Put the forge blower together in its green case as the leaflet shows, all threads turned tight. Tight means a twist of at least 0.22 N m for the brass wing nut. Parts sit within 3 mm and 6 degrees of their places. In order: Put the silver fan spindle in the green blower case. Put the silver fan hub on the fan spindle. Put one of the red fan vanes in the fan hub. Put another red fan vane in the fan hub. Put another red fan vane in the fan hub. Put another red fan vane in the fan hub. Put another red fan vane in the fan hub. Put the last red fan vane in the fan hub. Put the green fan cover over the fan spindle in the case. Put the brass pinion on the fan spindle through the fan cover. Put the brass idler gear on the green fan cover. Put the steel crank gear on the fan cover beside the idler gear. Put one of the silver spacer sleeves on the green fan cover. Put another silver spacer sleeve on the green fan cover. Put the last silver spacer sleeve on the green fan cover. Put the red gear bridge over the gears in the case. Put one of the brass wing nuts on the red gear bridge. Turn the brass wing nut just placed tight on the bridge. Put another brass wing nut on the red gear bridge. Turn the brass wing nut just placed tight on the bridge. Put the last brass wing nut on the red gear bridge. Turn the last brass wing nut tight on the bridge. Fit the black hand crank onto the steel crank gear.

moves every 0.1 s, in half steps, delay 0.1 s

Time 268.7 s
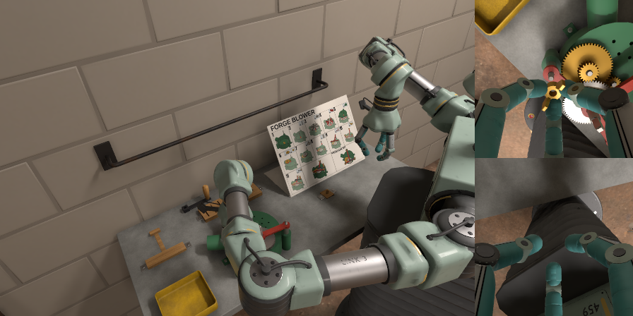C536 R592636439500600500598500479029t500477646i520511646m480511646e610587506 L487674396493600502463496593013t500515647i513491646m489494646e508619327

L501516497
L504504499501500502500
hold
hold
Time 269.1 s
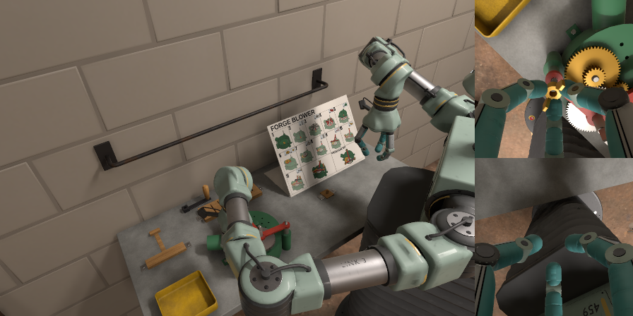C536 R592636439500600500598500479029t500477646i520511646m480511646e610587506 L486677395493600502463496593013t500515647i513491646m489494646e508621326

L503496501
hold
hold
L503496503
L504496505
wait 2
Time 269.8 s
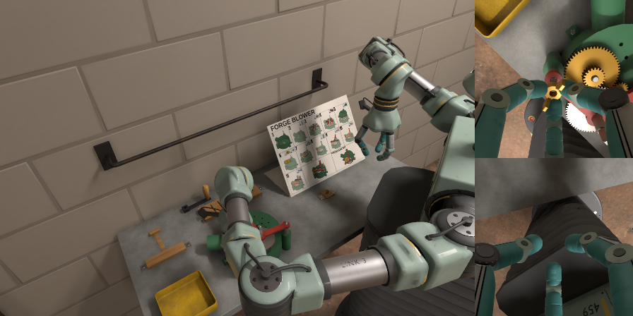C536 R592636439500600500598500479029t500477646i520511646m480511646e610587506 L486677396492600502463495593013t500515647i513491646m489494646e508622326

hold
L502500499499500496500
L502502499496500493500
L502506499495500491500
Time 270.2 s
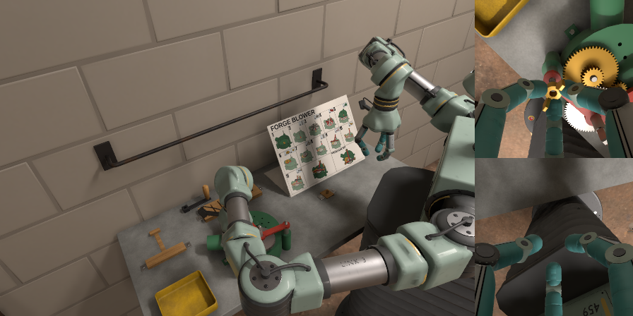C536 R592636439500600500598500479029t500477646i520511646m480511646e610587506 L486678396493600502463496593013t500515647i513491646m489494646e508622327

L504508499t499493496i493506495m506503497
L502510499
L504510499
L503510501
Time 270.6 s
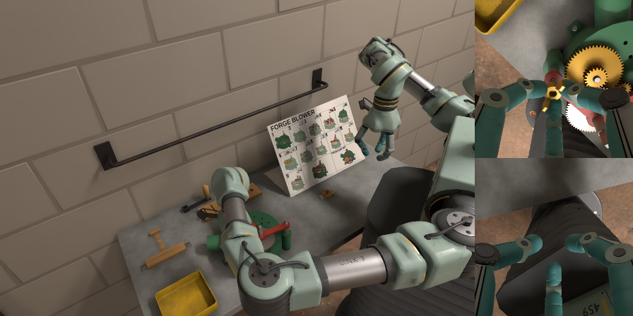C536 R592636439500600500598500479029t500477646i520511646m480511646e610587506 L486679396497600500463499593013t500515646i513491646m489494646e507622328

L503508501
hold
hold
hold
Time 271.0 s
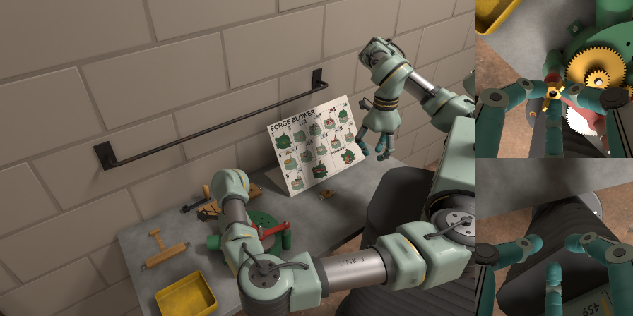C536 R592636439500600500598500479029t500477646i520511646m480511646e610587506 L486681396497600500463499593013t500515646i513491646m489494646e507623328

hold
hold
hold
L504498499
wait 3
L502502499499500496500
